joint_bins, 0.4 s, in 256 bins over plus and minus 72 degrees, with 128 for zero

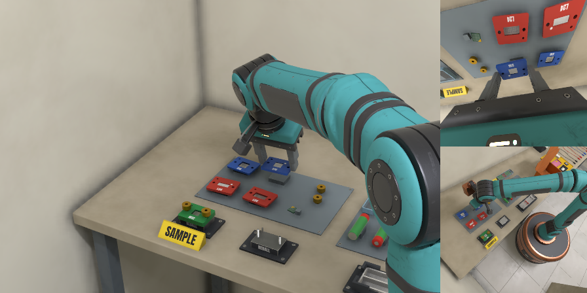R joints -2 5 103 -17 58 52, 755 -30 70, 26 -24 -93, 67 74 0, 57. Camera -350 348 806, 83 -20 -51, -25 -97 -4

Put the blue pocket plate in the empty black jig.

120 115 142 125 130 140 103
